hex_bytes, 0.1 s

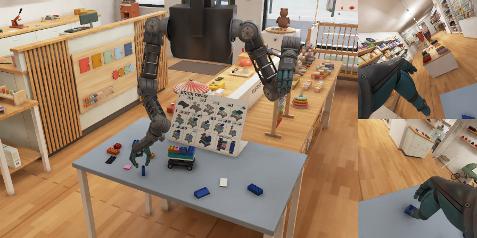R -197 896 1417, 1 100 -3, -99 1 -12, 31, tips 15 24 124, 24 70 126, 7 70 125, -10 40 66. L 400 492 1308, -11 94 -32, 28 34 90, 96, tips 15 12 123, 21 -106 124, 4 -106 125, -13 -107 122. Base. Camera 959, -1 42 91, 100 2 0

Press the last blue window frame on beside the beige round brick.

800800800800800800ADE800800800800800800800800800800800800800800800800800800000800800800800800800800800800800800800800800800
